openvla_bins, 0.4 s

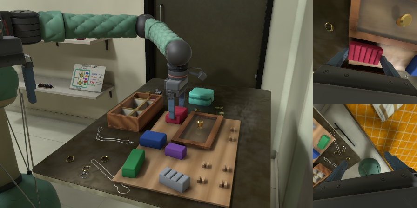R -296 2 514, 1 92 38, -72 27 -64, 110. L 75 21 993, 1 92 39, -40 36 -85, 95. Camera 441, -1 -92 -38

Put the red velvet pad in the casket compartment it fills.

128 128 128 128 128 128 255 113 88 117 128 127 128 200
